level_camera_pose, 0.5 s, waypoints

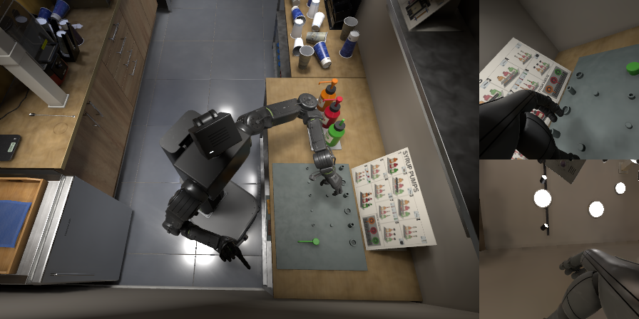R -6 903 39, 55 -57 -62, -45 -82 35, 81, tips 13 -10 103, 18 89 104, 3 90 105, -11 90 102, -24 88 86. L 396 1115 360, -2 100 0, -80 -1 61, 55, tips 12 -5 105, 20 -73 105, 6 -73 105, -8 -34 55, -18 -33 50. Base. Camera 1275, -1 91 42, 100 1 0
R498726260555443438455418535081t500500500i500500500m500500500r500500500l500500500 L599779340498600500420499561055t500500500i500500500m500500500r500500500l500500500 B500500500

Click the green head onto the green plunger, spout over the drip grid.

R498726260555443439455418535081 L587797291499600499424500565055m500501500l499500499
